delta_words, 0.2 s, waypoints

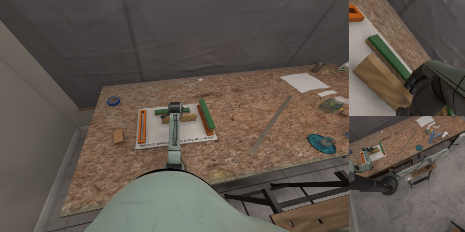R 31 720 597, 26 96 3, -12 0 99, 41, tips 19 25 148, 27 86 150, 5 86 150, -16 88 145. Base. Head -8 50. Camera 1604, 0 77 64, 100 0 0

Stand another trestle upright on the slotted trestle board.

R right 0 close 7t500502500i500496500m500495500r500496500 B500500500 E500499
